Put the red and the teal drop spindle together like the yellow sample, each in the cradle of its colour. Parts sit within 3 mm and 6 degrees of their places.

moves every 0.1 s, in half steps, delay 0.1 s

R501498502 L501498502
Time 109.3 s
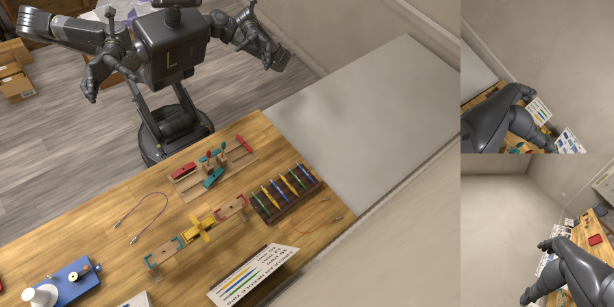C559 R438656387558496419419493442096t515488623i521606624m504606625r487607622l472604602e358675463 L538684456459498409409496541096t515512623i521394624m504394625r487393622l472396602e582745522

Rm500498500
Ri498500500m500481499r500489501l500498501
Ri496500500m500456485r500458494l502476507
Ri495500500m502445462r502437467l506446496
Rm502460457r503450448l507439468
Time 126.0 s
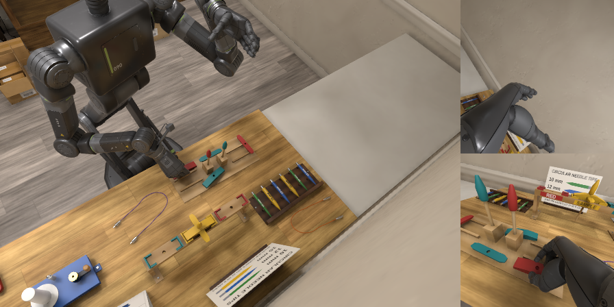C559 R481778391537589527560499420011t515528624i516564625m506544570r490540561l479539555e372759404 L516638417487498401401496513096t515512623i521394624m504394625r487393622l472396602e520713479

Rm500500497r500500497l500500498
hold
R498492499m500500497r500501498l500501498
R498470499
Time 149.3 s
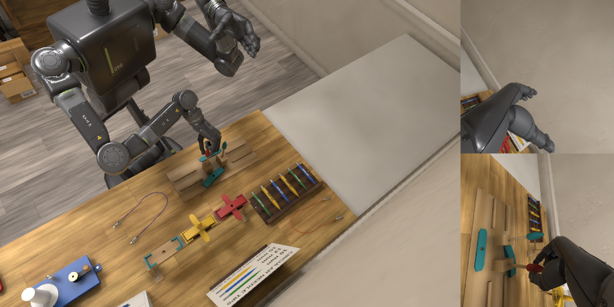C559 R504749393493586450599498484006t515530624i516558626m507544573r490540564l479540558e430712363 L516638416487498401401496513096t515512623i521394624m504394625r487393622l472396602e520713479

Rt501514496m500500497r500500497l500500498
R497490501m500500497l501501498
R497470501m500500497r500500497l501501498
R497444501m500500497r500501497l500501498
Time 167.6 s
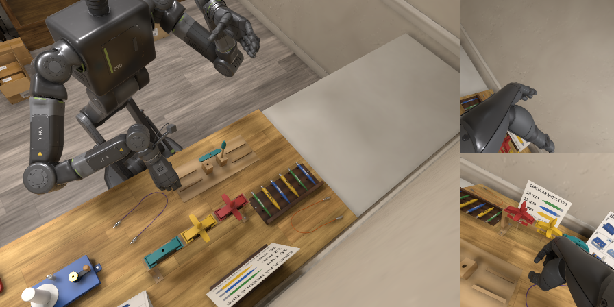C559 R477747365519598511555499417010t515529624i515564625m506544574r490540566l478539560e384723351 L516638416487499401401496513096t515512623i521394624m504394625r487393622l472396602e520713479

R561526611494502510500e620530552
R563530607494502510500e617526562
R566536606494500510500e609522571
R564546598494500510500e596518575
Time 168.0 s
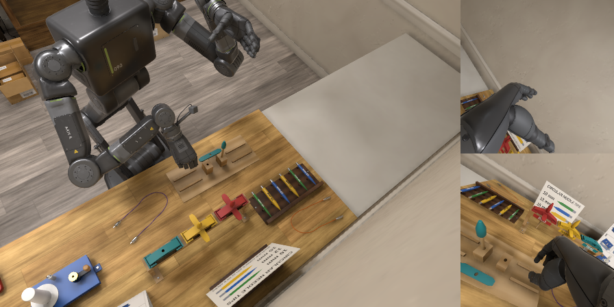C559 R490753388512599507554500416010t515529625i515565625m506544574r490540566l478539560e409730362 L516638416487498401401496513096t515512623i521394624m504394625r487393622l472396602e520713478

R558554588494502510500e578514577
R548560569494502510500e558512568
R535562548495500509500e538512554
R517556526496500507500e518512533
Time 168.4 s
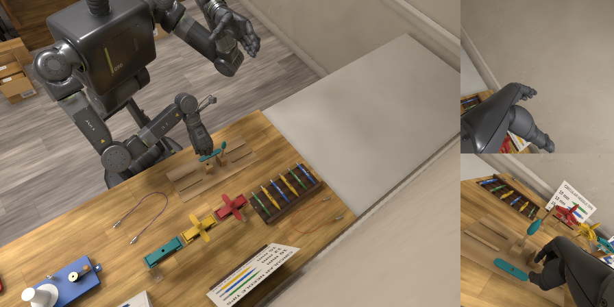C559 R502764406504600502554500416010t515529625i515565625m506544574r490540566l478539560e426733378 L516638417487498401401496513096t515512623i521394624m504394625r487393622l472396602e520713479

R506542510
R501524503499500502500
R499508502
R497500501
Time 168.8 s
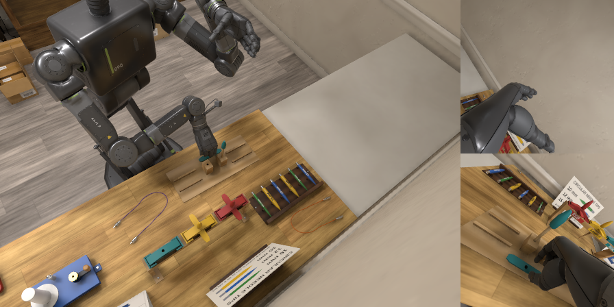C559 R505774410500600500554500416010t515529625i515565625m506544574r490540566l478539560e428735383 L516638416487498401401496513096t515512623i521394624m504394625r487393622l472396602e520713478

hold
hold
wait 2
R497498498
R496498495
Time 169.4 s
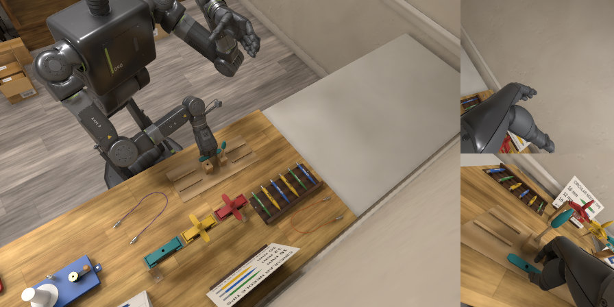C559 R505774410500600500554500416010t515529625i515565625m506544574r490540566l478539560e428735383 L516638417487498401401496513096t515512623i521394624m504394625r487393622l472396602e520713478

hold
hold
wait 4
R498510499
R498520499498498499500
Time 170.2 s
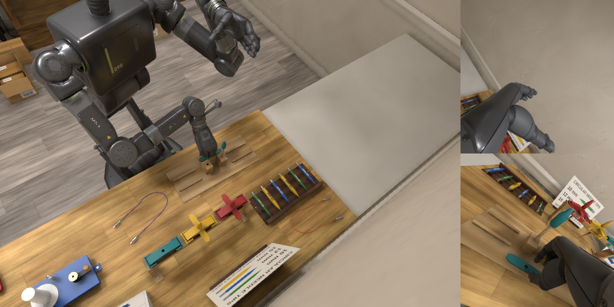C559 R504774409500600500554500416010t515529625i515565625m506544574r490540566l478539560e428735383 L516638417487498401401496513096t515512623i521394624m504394625r487393622l472396602e520713478

R496522500
R496516500
R497512501
R497510501
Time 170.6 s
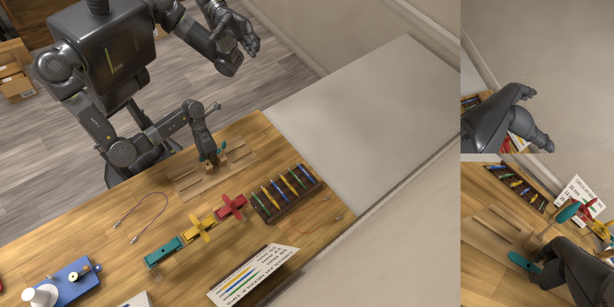C559 R504779409500600499554500416010t515529625i515565625m506544574r490540566l478539560e427737383 L516638417487498401401496513096t515512623i521394624m504394625r487393622l472396602e520713478

hold
R498500499
hold
hold
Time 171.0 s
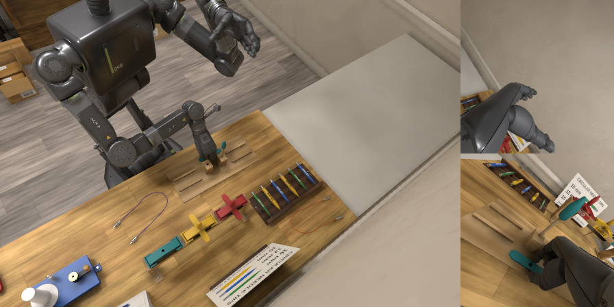C559 R504780409500600499554500416010t515529625i515565625m506544574r490540566l478539560e426737384 L516638416487498401401496513096t515512623i521394624m504394625r487393622l472396602e520713478

hold
Rt500506500i500495500
hold
Rt500506500i500494500
Rt500503499i500497499
Rt500507497i501493497m500500498r500500498l500500498
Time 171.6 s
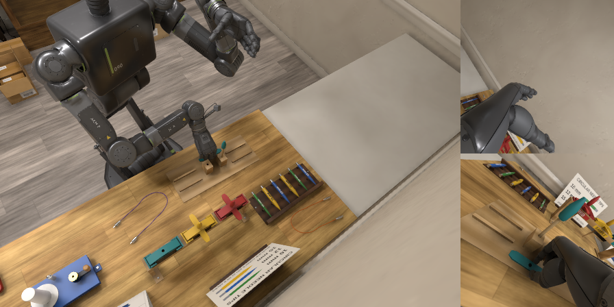C559 R504780409500600499554499416005t515533625i515562626m506544574r490540566l478539560e427737383 L516638417487498401401496513096t515512623i521394624m504394625r487393622l472396602e520713478

Rt501507497i502492497m500500497r500500497l501500497
Rt501508498i501493498m500500497
Ri501495499m500500497r500500497l501501497
Rt501506499i501494499m500500497r500500497
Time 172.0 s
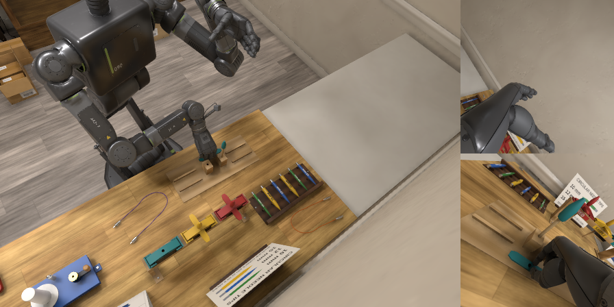C559 R504779409500600499554499416000t515537623i516557624m507544571r490540563l479539557e427737383 L516638417487498401401496513096t515512623i521394624m504394625r487393622l472396602e520713478

Rt501507498i501493498m500500497l500500498
Rt501508497i501492497m500500497r500500497l500500498
R497500501m500500497l500500498
R497486501
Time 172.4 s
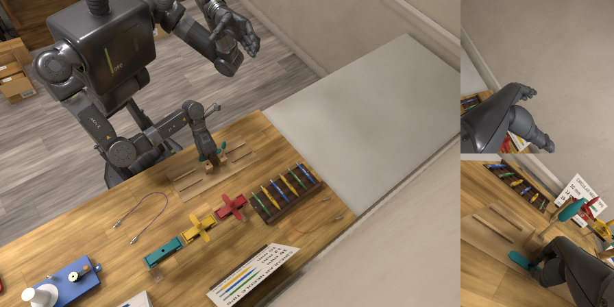C559 R504779409500600499554499416000t515537623i516556625m507544567r490540559l479540554e427737383 L516638416487498401401496513096t515512623i521394624m504394625r487393622l472396602e520713478

R496472500m500500497r500501498l500501498
R493462501501496498500
R487460499500488500500
R471456495500474500500m500501498r499501499l500501499e479482456
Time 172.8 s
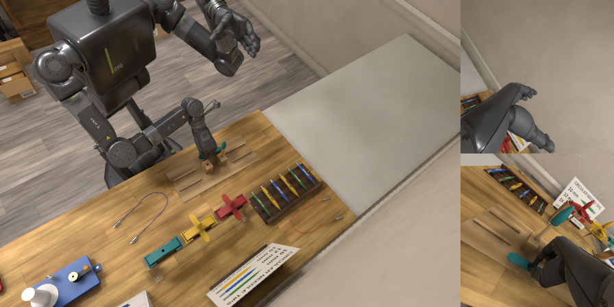C559 R504774409500600500556499417000t515537623i516556624m507544564r490541558l478541552e427736382 L516638417487498401401496513096t515512623i521394624m504394625r487393622l472396602e520713478

R455454490500458500500e461478434
R446454486500446500500e445474423
R444456482502440501500r500501499e434470421
R451462477502438501500e431462424
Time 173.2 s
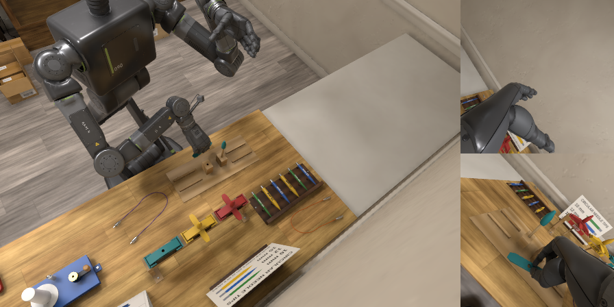C559 R494764406500600500583499443000t515537623i516556624m507545563r490542557l478542551e416730366 L516638416487498401401496514096t515512623i521394624m504394625r487393622l472396602e520713478

R460472473502440501500e429458430
R469480469500440500500e430456437
R476486466500438500500e433454444
R482494462500438500500e438454451
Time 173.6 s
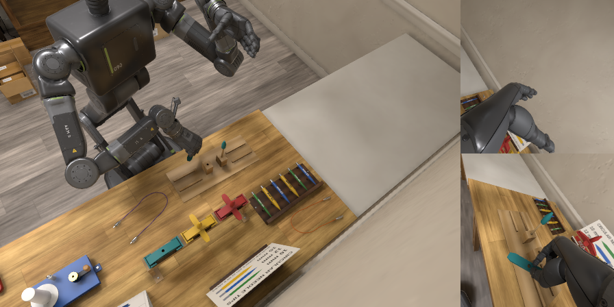C559 R487760400500600499599500485000t515537623i516556624m507545563r490543556l478542551e402721353 L516638416487498401401496513096t515512623i521394624m504394625r487393622l472396602e520713479

R490504460502440501500e450456462
R498512460502442501500e465460473
R504518461501446498500e480466479
R509526464501450498500e494476487
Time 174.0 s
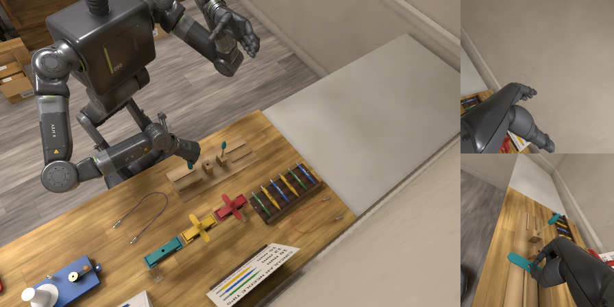C559 R486761392500600500598500522000t515537623i516556624m507545563r490543556l478542551e395714347 L516638416487499401401496513096t515512623i521394624m504394625r487393622l472396602e520713479

R513532466500456500500
R514538471500462500500
R513542477501468498500
R507536488501480498500
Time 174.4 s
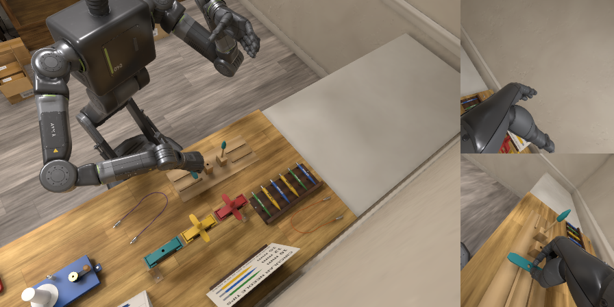C559 R489770385500600501585500552000t515537623i516556624m507545563r490543556l478542551e397712346 L516638416487499401401496513096t515512623i521394624m504394625r487393622l472396602e520713478

R502532497
R498526503
R498518503
R499508502
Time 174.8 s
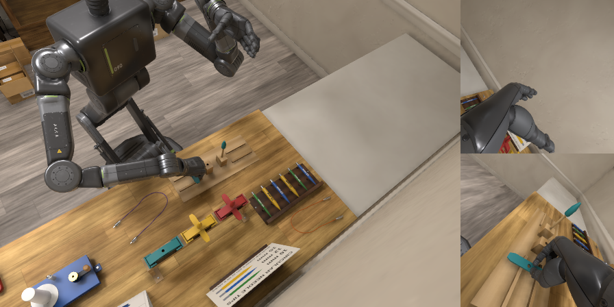C559 R490775384500600501583499555000t515537623i516556624m507545563r490543556l478542551e397714347 L516638416487499401401496513096t515512623i521394624m504394625r487393622l472396602e520713478

hold
hold
hold
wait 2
R498498503
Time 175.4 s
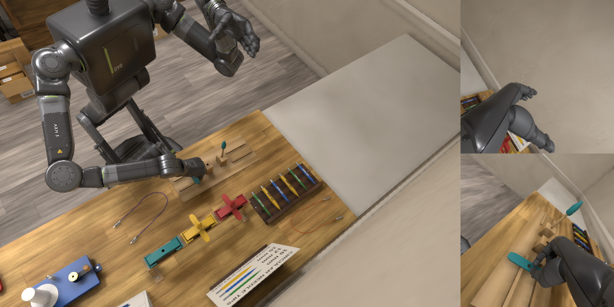C559 R490776384500600501584499555000t515537623i516556624m507545563r490543556l478542551e397715348 L516638416487498401401496513096t515512623i521394624m504394625r487393622l472396602e520713478

hold
hold
hold
R499500502t501506498i501494498m500500501
Rt500498500i500502500m500500502r500499502l501499503
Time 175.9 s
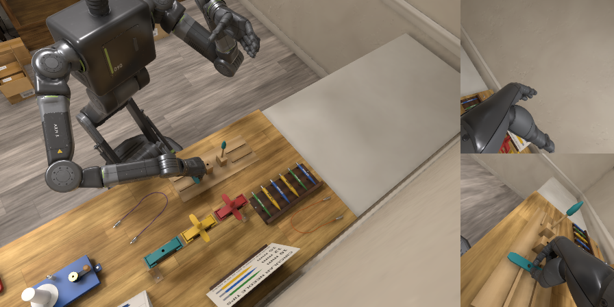C559 R490776384500600501584499555000t515537623i516556624m507545563r490543556l478542551e397715348 L516638416487499401401496513096t515512623i521394624m504394625r487393622l472396602e520713478

R499500502500498500500t500489501i499511501m500499506r500498507l501498507
Rt500486501i499514501m500499506r500498509l500498505
Rr500499506
Rr500500502l500500502
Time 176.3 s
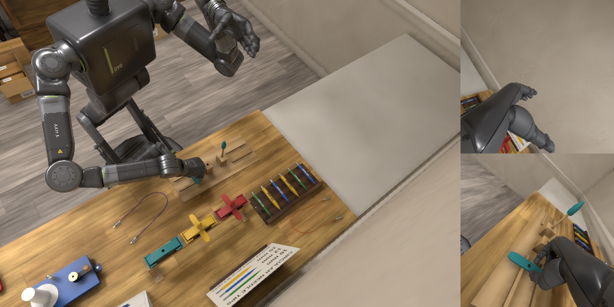C559 R490777384500600501583499556011t515529624i516565625m507544568r490540563l479540557e398715348 L516638416487499401401496513096t515512623i521394624m504394625r487393622l472396602e520713478

Rm499500502r500500501
R498498503497500498500r500500501
R495498509491500495500m500500502l501500501
R488498516483500490500m500500502
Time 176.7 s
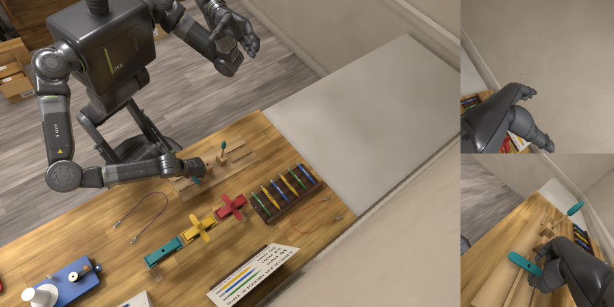C559 R490777384501600500583499556019t515523624i516570625m506544571r490540565l478540558e397715348 L516638416487499401401496513096t515512623i521394624m504394625r487393622l472396602e520713478

R484498523477500487500m500500502
R482498527475500483500m500500502
R481498529473500482500m500500502
R481502529471500481500
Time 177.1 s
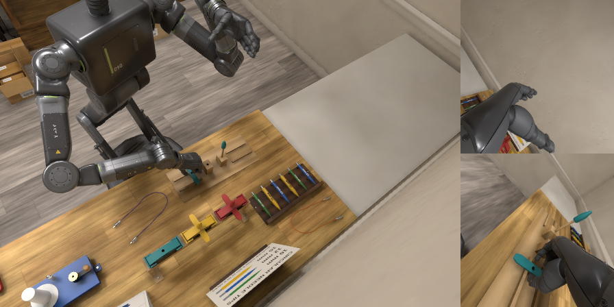C559 R487777388510599486583500556019t515523624i516570625m506544573r490540566l479539559e394716348 L516638416487498401401496513096t515512623i521394624m504394625r487393622l472396602e520713478

R483504525471498481500
R484508523475498483500
R486512520479500488500
R489510515484500491500
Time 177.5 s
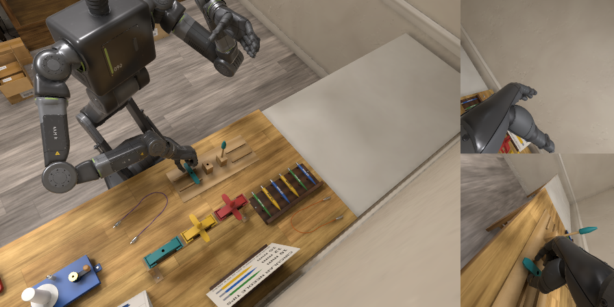C559 R484778393523591466583500556019t515523624i516570625m506544574r490540566l479539559e389724352 L516638416487499401401496513096t515512623i521394624m504394625r487393622l472396602e520713479

R494508510490500494500
R496504507494500494500
hold
hold
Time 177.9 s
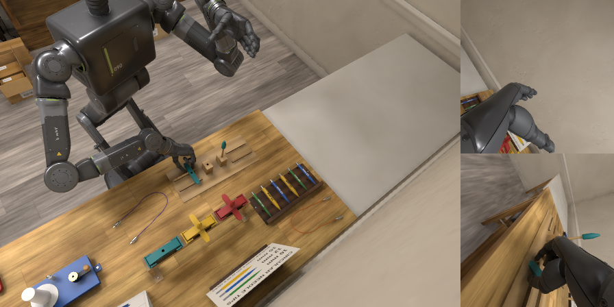C559 R483780394527588460583500556019t515523624i516570625m506544574r490540566l479539559e388727353 L516638416487499401401496513096t515512623i521394624m504394625r487393622l472396602e520713479

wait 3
R497500501
R498500499
hold
hold
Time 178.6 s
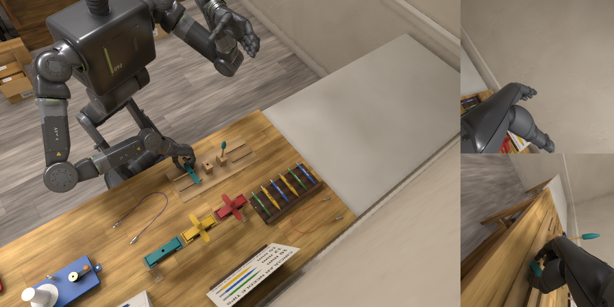C559 R483780394527588460583500556019t515523624i516570625m506544574r490540566l479539559e388727354 L516638416487498401401496513096t515512623i521394624m504394625r487393622l472396602e520713478

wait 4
Rt500505500i500495500
hold
Ri500495500
Rt500504500i500495500
Rt500504500i500495500
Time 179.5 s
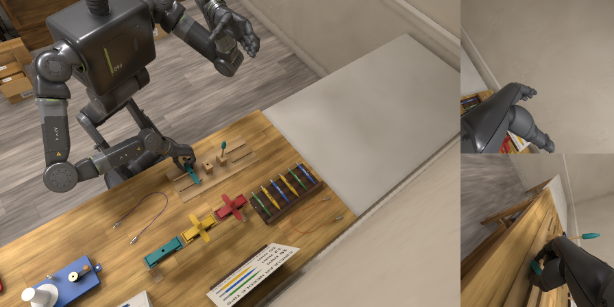C559 R483780394527588460583500556012t515528624i516566626m506544574r490540566l479539559e388727353 L516638416487498401401496513096t515512623i521394624m504394625r487393622l472396602e520713478

Rt500504500i500494500
Rt499500500i500498500
Rt500505499i501494498m500500499r500500499
Rt501511497i502489496m500500497r500500497l500500498
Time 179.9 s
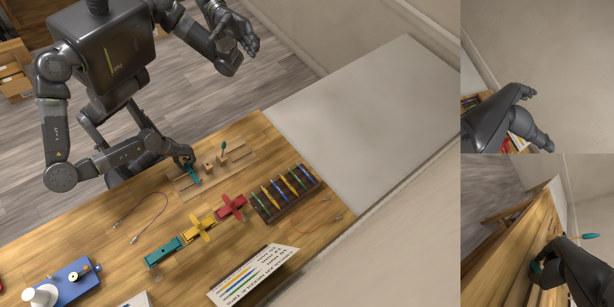C559 R483780394527588460583500556009t515530625i515562626m506544574r490540566l479539559e388727353 L516638416487498401401496513096t515512623i521394624m504394625r487393622l472396602e520713478

Rt502515495i502487495
Rm500500497r500500497l501500497
Rt502515496i502486496m500500497r500500497
Rt501514496m500500497r500500497l501500498
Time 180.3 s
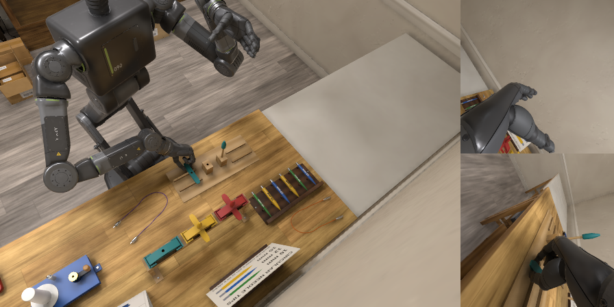C559 R483780394527588460583500556006t515531624i516561625m506544571r490540563l479540557e388727353 L516638416487498401401496513096t515512623i521394624m504394625r487393622l472396602e520713478

Ri502486495m500500497r500500497l500500498
hold
R499496502m500500497r500501497l500500498
R500482500499498502500e506484490
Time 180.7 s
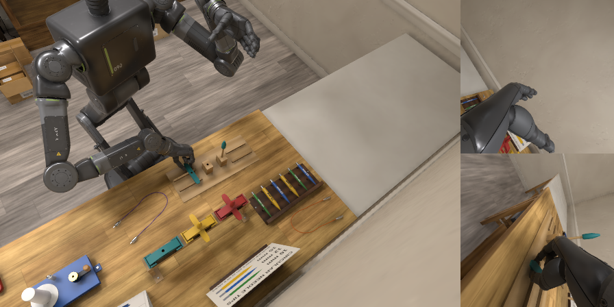C559 R483780394527588460583500556006t515531624i516561625m506544568r490540559l479540554e388727353 L516638416487498401401496513096t515512623i521394624m504394625r487393622l472396602e520713478

R498464495500494500500t502514496m500500497l500501498e505470480
R494448469500490500500
R485444445500488500500m500501497r499501499
R477442423500488500500
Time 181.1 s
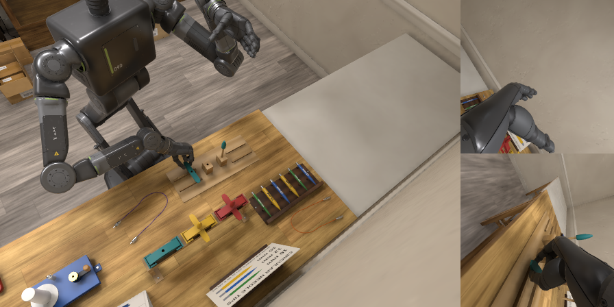C559 R483774392528588461580500559007t515531624i516561625m506544565r490541557l479540552e388721350 L516638416487498401401496513096t515512623i521394624m504394625r487393622l472396602e520713478

R466448414500488500500r500501499l500501499
R458454407500490500500
R454460407500492500500
R452464406500494500500r499502499
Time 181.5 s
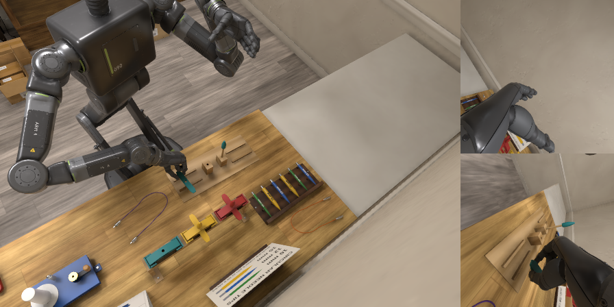C559 R476762372532587464575500566007t516531624i516561625m507545562r490542556l478542551e372701341 L516638416487499401401496513096t515512623i521394624m504394625r487393622l472396602e520713478

R450468410502494501500
R448472413502494501500
R451476417500494500500
R451478420500494500500
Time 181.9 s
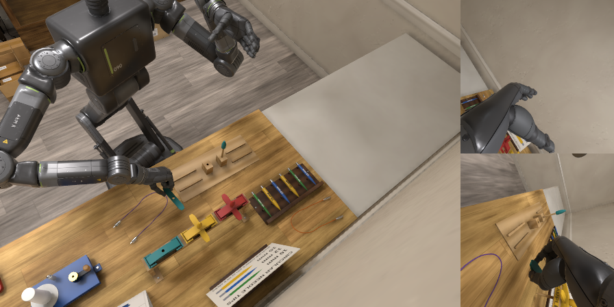C559 R467757354533588465572500569007t516531624i516561625m507545562r490543556l478542551e361693341 L515638416487499401401496513096t515512623i521394624m504394625r487393622l472396602e520713478

R450478419500494500500
R447480419500492500500
R448484422499492502500
R453486429499492502500
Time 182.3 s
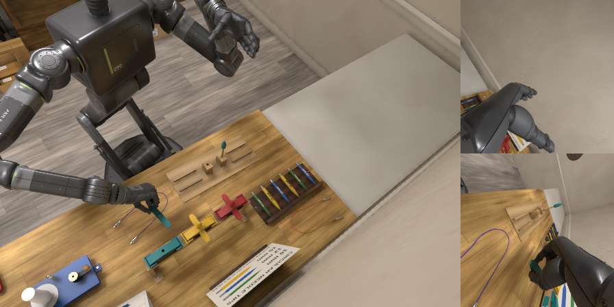C559 R456753337535588467569500572007t516531624i516561625m507545562r489543556l478542551e351688344 L515638416487499401401496513096t515512623i521394624m504394625r487393622l472396602e520713478

R462488442500492500500
R482492462500494500500
R498494476500496500500
R506496490
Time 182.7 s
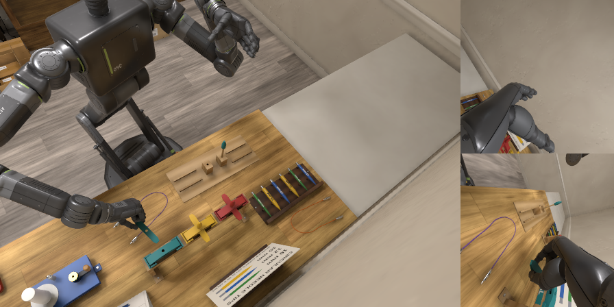C559 R449751323536588469565500576007t516531624i516561625m507545562r489543556l478542551e349688345 L515638416487499401401496513096t515512623i521394624m504394625r487393622l472396602e520713479

hold
hold
hold
hold
hold
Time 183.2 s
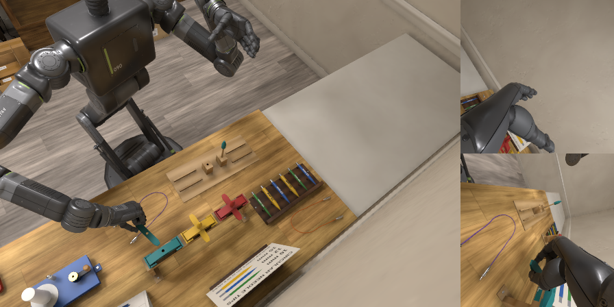C559 R449751322537588469565500576007t516531624i516561625m507545562r489543556l478542551e350688345 L515638416487499401401496513096t515512623i521394624m504394625r487393622l472396602e520713479

hold
hold
hold
R500496504
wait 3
R507498504498506499500
R512498507498514499500
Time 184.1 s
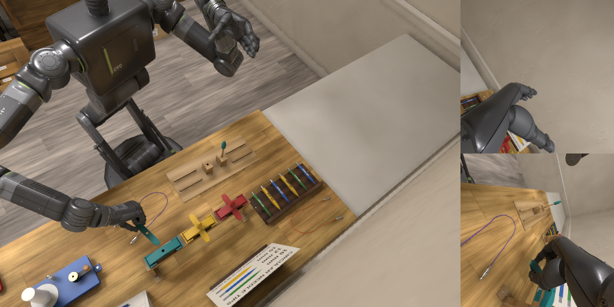C559 R449750322537588469565500576007t516531624i516561625m507545562r489543556l478542551e349688345 L515638416487499401401496513096t515512623i521394624m504394625r487393622l472396602e520713479

R517498510497520498500
R519498511498522496500e501488498
R517498510498522496500e501490498
R516496509498520496500
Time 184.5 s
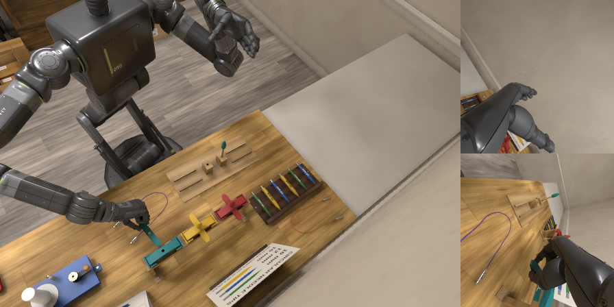C559 R452751324534587464574500567007t516531624i516561625m507545562r489543556l478542551e349687345 L515638416487499401401496513096t515512623i521394624m504394625r487393622l472396602e520713479

R510498510498514499500
R508494507498508499500
R504496505
R502498504
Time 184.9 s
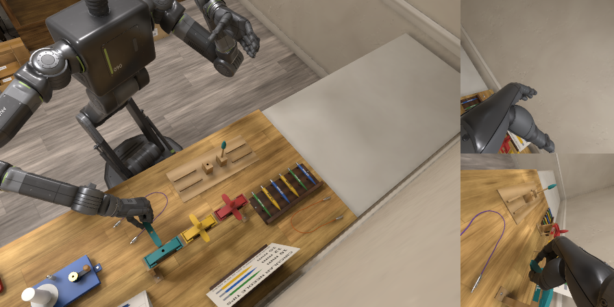C559 R455750324531586459581499559007t516531624i516561625m507545562r489543556l478542551e350686344 L515638416487499401401496513096t515512623i521394624m504394625r487393622l472396602e520713478

hold
hold
hold
R500498500501502498500
R502498497
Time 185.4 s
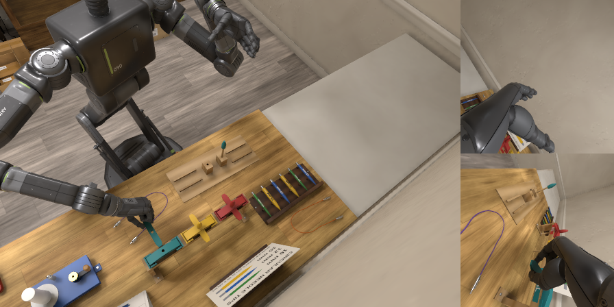C559 R455750325531586459581499559007t516531624i516561625m507545562r489543556l478542551e350686344 L515638416487499401401496513096t515512623i521394624m504394625r487393622l472396602e520713478

R504498493
R507498492
R506498494
hold
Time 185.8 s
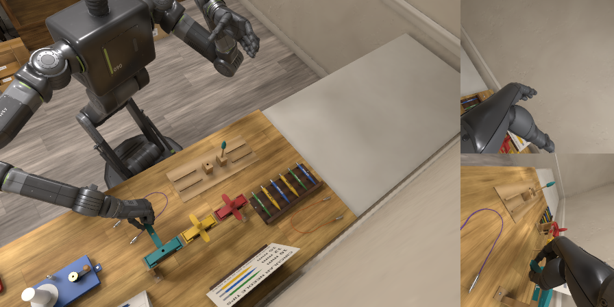C559 R456751323531586459581498558007t516531624i516561625m507545562r489543556l478542551e351687344 L515638416487499401401496513096t515512623i521394624m504394625r487393622l472396602e520713478

hold
hold
R505496496
R511498488
R514498483
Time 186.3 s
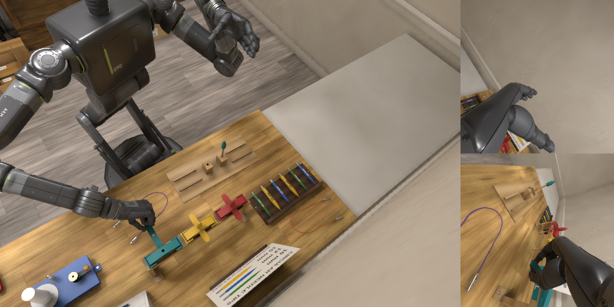C559 R457751322531586459581498558007t516531624i516561625m507545562r489543556l478542551e352687344 L515638416487499401401496513096t515512623i521394624m504394625r487393622l472396602e520713478

R515498481
R518498476
R520498472
R521498471
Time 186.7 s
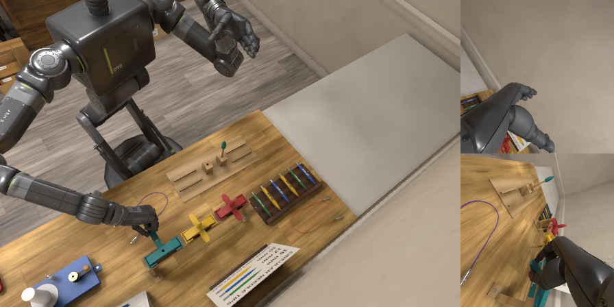C559 R460751317531586459581498558007t516531624i516561625m507545562r489543556l478542551e356689342 L515638416487499401401496513096t515512623i521394624m504394625r487393622l472396602e520713478

R523496472
R518498476
R514498483
R508496491
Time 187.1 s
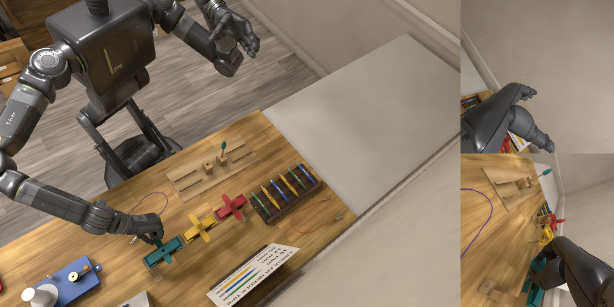C559 R465751311531586459581498558007t516531624i516561625m507545562r489543556l478542551e362691341 L516638416487499401401496513096t515512623i521394624m504394625r487393622l472396602e520713478

hold
hold
hold
R500498504t501507498i501493498
